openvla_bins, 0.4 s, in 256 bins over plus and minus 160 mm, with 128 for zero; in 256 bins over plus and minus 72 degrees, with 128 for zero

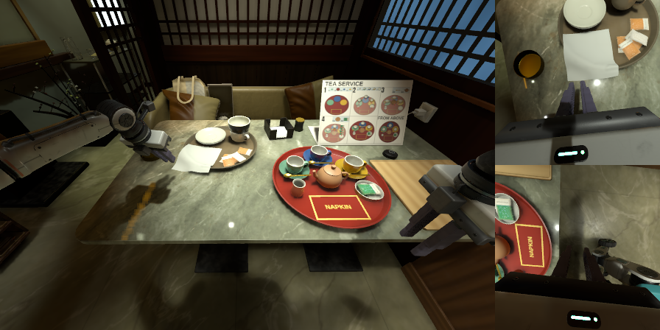R 360 165 387, 0 75 66, -5 66 -75, 30. L -294 -24 671, 8 37 93, 99 11 -13, 15. Base. Camera 514, 0 -75 -66

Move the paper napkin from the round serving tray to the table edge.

128 128 128 128 128 128 60 124 123 179 128 128 128 25 128 128 128
